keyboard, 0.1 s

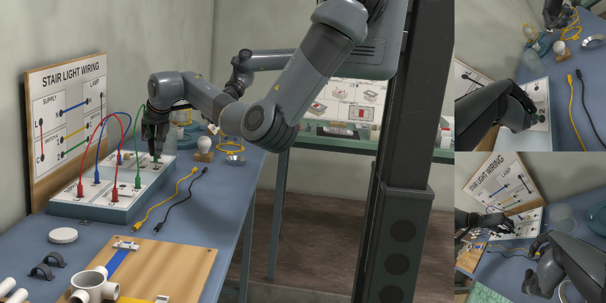R 6 363 1493, 19 39 -90, -89 46 1, 11, tips 17 27 108, 26 66 109, 6 44 75, -13 40 67. L -165 424 1327, -4 100 -3, 34 -2 -94, 1, tips 17 -37 123, 24 -55 124, 6 -55 125, -14 -43 56. Base. Camera 1366, 2 30 95, 100 -6 0

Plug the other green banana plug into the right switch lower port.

R> x1 L> f3 x1
